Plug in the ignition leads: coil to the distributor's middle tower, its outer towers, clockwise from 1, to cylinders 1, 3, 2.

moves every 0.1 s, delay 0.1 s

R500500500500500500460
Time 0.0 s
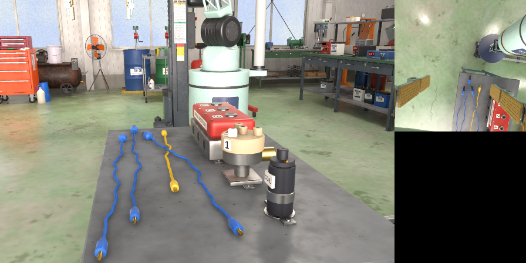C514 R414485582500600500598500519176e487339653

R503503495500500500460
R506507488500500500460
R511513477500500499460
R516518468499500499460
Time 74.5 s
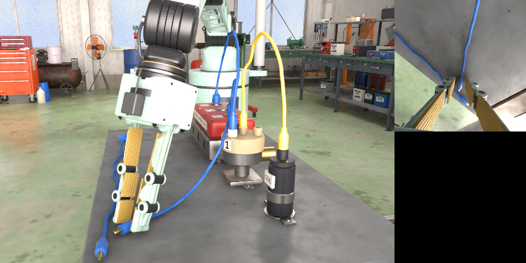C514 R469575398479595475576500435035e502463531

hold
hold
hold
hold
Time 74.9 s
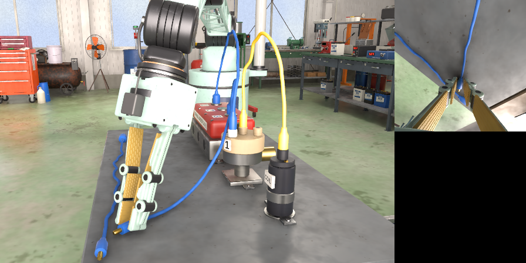C514 R469575398479595475576500435016e502463531

hold
hold
hold
R501492501
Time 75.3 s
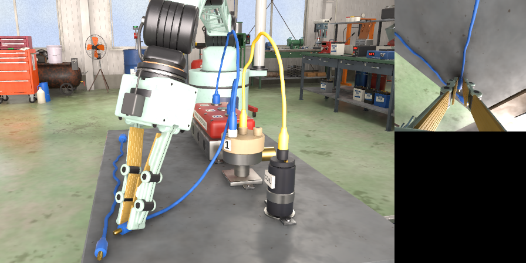C514 R469575398479595475576500435015e502463531

R502484503500501499500
R506477509501503495500
R509477515502506490500
R511480521503508486500
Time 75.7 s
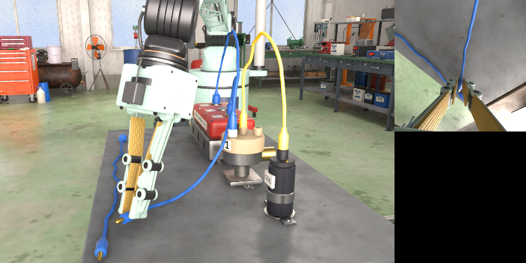C514 R471568400482595476574497433015e501452534

R512483524504508483500
R514486526505508482500
R515485526505509482500
R515485527505509482500
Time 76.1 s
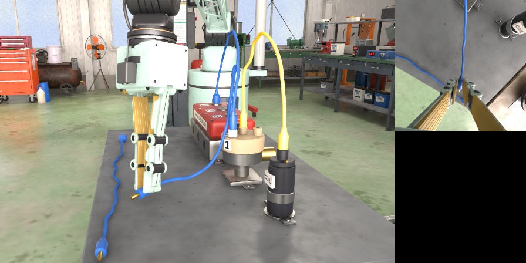C514 R475561409498598480564486425015e497443537

R515486528505509481500
R515486528505509481500
R514486528505509481500
R515486528505508482500
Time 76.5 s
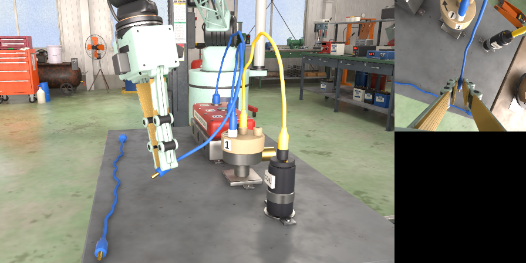C514 R483554423523596484545475414015e488429544

R515486527505508482500
R516486527505508482500
R516486526505509481500
R515485526505509481500
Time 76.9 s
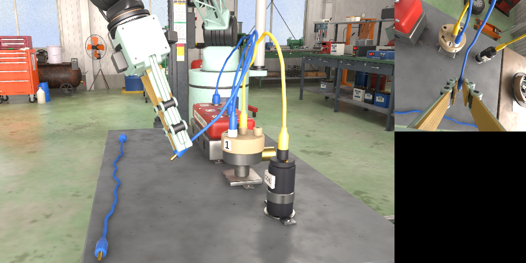C514 R490548435544589484526471408015e482420550

R515486525505508482500
R515486526505508482500
R516486526504508482500
R515486526504508482500
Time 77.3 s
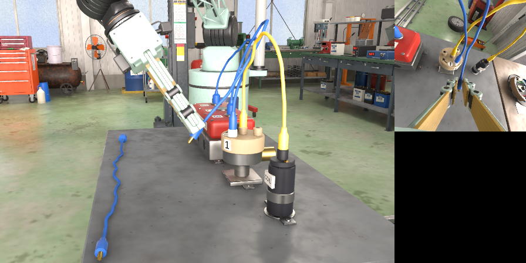C514 R496542446562576480504472404015e477412557

R515487525505508482500
R516488523505508482500
R518489523505508482500
R518491521504508483500
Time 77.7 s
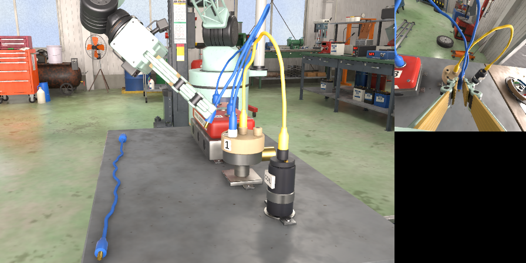C514 R503537457576560474484479404015e472408561

R519493519504508483500
R519496515505508484500
R518499511504507485500
R516502507503506487500
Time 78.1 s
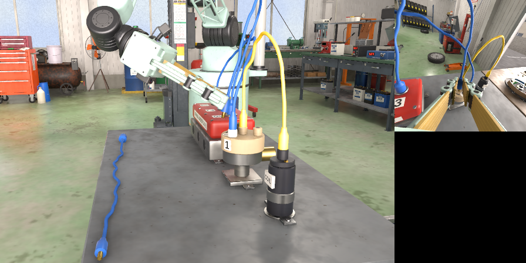C514 R512534464583543466467491406015e471407562

R513504503503505490500
R509504501502503493500
R506503500501502496500
R503502500
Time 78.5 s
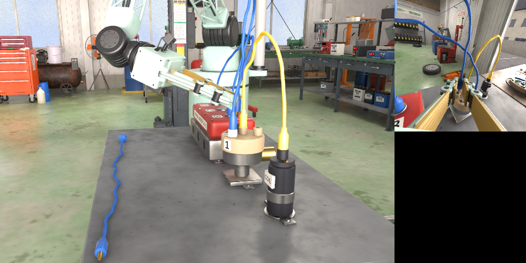C514 R517536466586533461459499409015e470410560

R501501501500500499500
hold
hold
hold
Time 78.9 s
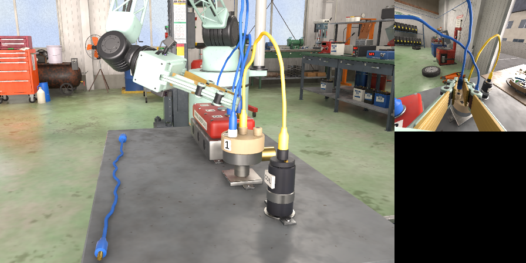C514 R517536466586532461459499409015e470411560

hold
hold
R500503500
R500507499
R500509499
